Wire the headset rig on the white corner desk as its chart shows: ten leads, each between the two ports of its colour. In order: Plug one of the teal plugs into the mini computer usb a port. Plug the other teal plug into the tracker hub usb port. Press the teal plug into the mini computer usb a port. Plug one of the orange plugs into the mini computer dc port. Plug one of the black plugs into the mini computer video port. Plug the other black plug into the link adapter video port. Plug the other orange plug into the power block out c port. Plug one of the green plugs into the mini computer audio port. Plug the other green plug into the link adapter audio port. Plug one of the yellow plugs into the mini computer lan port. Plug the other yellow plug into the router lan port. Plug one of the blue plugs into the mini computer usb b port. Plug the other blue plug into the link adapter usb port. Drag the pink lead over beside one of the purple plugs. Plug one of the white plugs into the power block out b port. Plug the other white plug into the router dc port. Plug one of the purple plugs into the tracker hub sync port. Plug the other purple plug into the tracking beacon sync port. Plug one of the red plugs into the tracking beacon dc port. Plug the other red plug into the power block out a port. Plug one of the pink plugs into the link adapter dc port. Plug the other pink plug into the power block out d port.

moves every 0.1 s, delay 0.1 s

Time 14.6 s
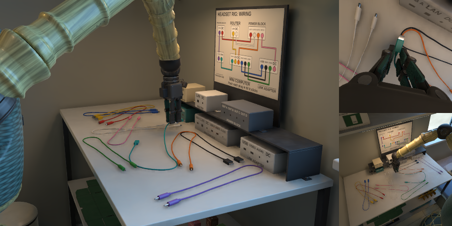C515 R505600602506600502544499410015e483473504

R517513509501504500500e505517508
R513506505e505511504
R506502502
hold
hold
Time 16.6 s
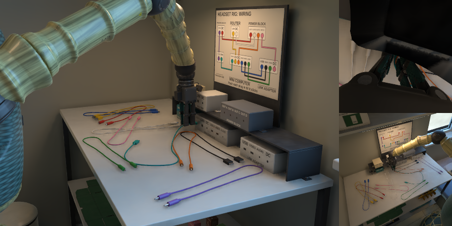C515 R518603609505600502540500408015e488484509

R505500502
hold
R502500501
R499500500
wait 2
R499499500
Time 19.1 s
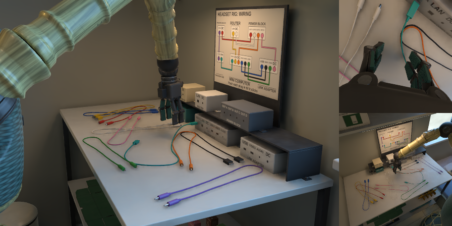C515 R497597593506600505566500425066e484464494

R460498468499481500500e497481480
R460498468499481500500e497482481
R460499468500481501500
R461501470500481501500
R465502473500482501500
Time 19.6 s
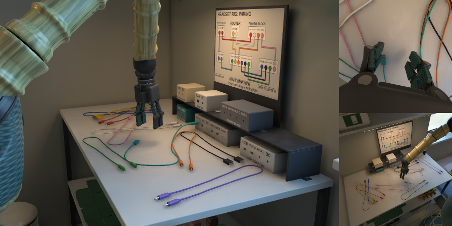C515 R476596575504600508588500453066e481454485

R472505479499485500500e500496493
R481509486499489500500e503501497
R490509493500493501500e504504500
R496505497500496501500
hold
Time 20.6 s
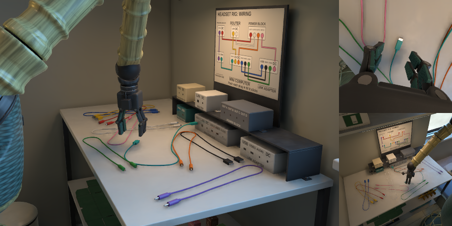C515 R465601566502600508596500472054e481454485

R500521498500503500500
R500516499
R501511499e501506507
R500506499e501503504
R500502500e500501502
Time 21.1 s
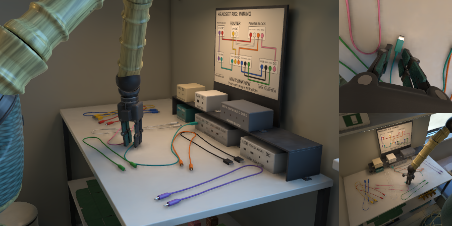C515 R465610565502600508595500469028e480456491

Re499501501
hold
hold
R499501501500500500490
R499501501500500500490
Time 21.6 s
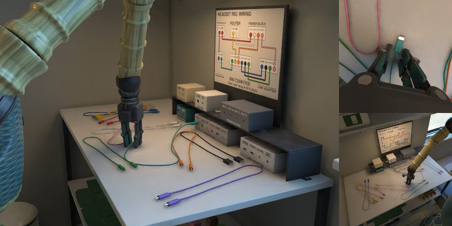C515 R465610565502600508595500469028e480457491

R500501500500500500490
R500500500500500500483
hold
R500500500
R500494500
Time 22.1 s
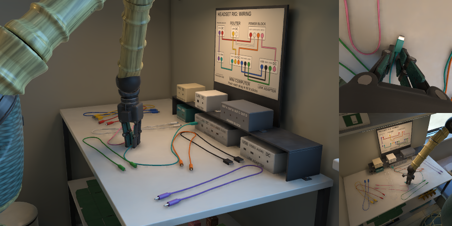C515 R465610565502600508595500469015e480457491

R500482500
R501471501500502500500e501487481
R501466505500505500500e501487480
R506472518500509500500
R513486536500513500500
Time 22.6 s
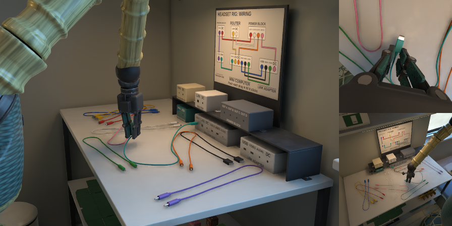C515 R465598567503600508593500464015e479451484

R518496548499516500500
R519501551499517500500e496519532
R518500550501517500500e496520531
R518500550501517500500e494521532
R518501551501516499500e492523533
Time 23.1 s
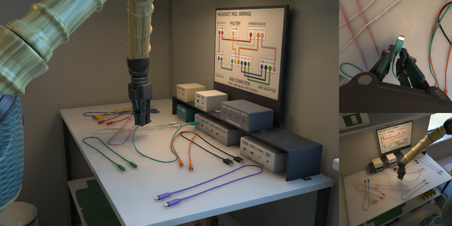C515 R474596592504600505578500438015e477461500

R518502553501516499500
R518501552501517499500
R518501551501517500500
R517502549501516500500
R517503546500515499500e491535531
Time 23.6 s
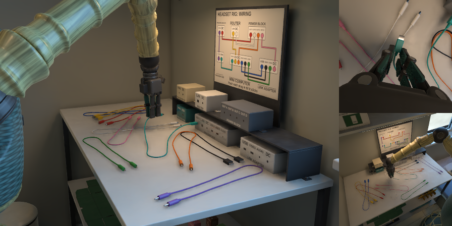C515 R484597620505600503555500417015e472477518

R516507539500512499500
R515514528501508499500
R515516518502504499500
R517513511501502499500
R514507506
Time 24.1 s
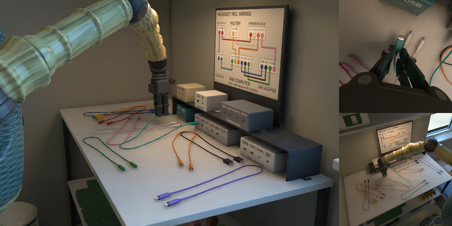C515 R492602636506600502541500409015e470494529

R506503502
hold
hold
hold
R502500499
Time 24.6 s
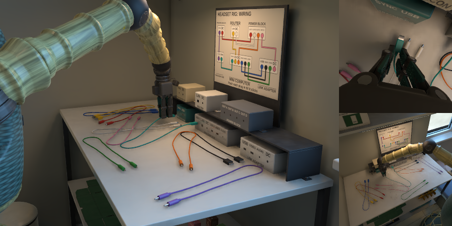C515 R495603637506600502540500409015e471495529

R502501500
hold
hold
hold
hold
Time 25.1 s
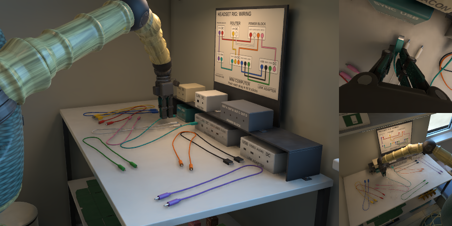C515 R495604637506600502541500409015e471495529

R507499504
R513499507500500501500
R514500507
R511500506
R508499505
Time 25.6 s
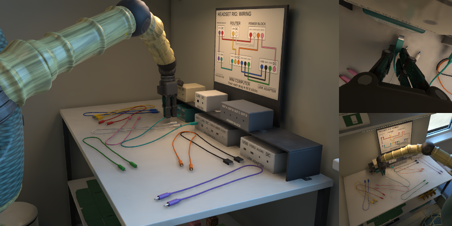C515 R501603640505600502540500409015e472501531

R506499504
R507500503
R507499502
R509500502
R511500503
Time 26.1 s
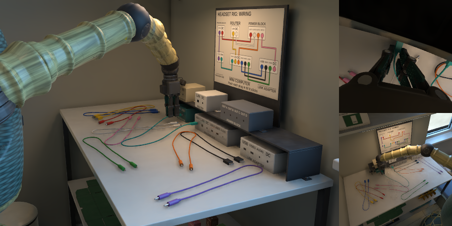C515 R502603642504600501541500409015e472504532

hold
hold
R506500502
R502500500
R498500498
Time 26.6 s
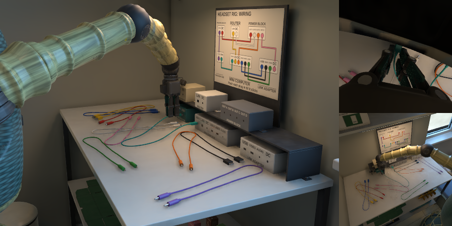C515 R502603642504600502541500409015e472504532

R495500495
R489499495e502491495
R486499494e502490495
R486501494e498489497
R486501493e497488497
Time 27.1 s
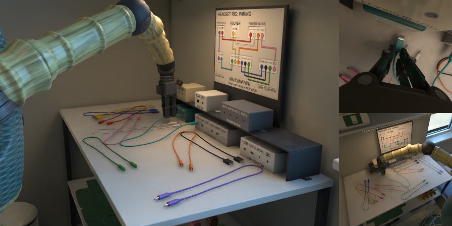C515 R497604639506600503540500409015e472498529

R491500495
hold
hold
hold
hold
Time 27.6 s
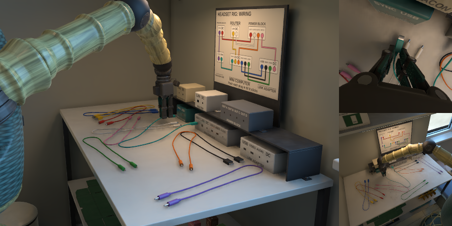C515 R495604638505600502541500409015e471496529

R507499504500500499500
R515499508
R516500507500500499500
R513500505
R508499504
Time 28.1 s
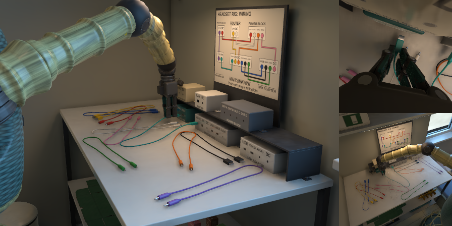C515 R501603640506600502541500409015e472501531

R506500504
R504500502
R503499500
hold
hold
